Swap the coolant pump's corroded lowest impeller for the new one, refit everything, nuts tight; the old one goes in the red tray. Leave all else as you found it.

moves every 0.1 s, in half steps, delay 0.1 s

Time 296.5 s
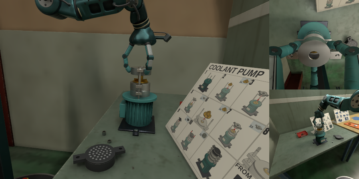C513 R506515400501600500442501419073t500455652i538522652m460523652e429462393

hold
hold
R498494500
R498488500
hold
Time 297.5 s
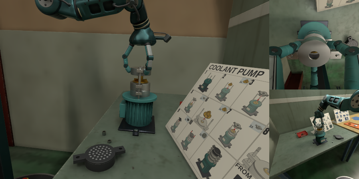C513 R506516400500600501441501419073t500455652i538522652m461523652e429462393

hold
Rm521486494
R498500500i478488494m521486494
R498494500i478488494m521486494
R498488500i478488494m521486494
Ri479488494m521486494
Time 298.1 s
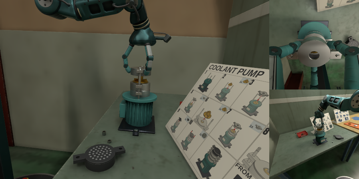C513 R506515400500600501441501419073t500455652i538522652m461523652e429462392

R500494502m521486494
R498502502m521486494
R498506502m521486494
R498506500m521486494
Rm521486494
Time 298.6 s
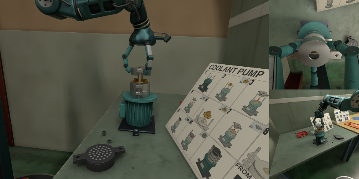C513 R506515400501600501441501419073t500455652i538522652m461523652e429462393

Rm521486494
Rm521486494
R498500500m521486494
R498494500m521486494
R498488500m521486494
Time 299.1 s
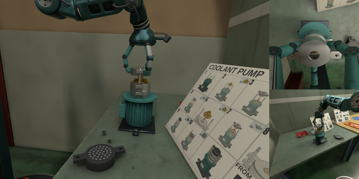C513 R506515400500600501441501419073t500455652i538522652m461523652e429462392

R498490502498500500500m521486494
R500494502m521486494
R498502502500502500500m521486494
R498508500m521486494
R498506500500500500500m521486494
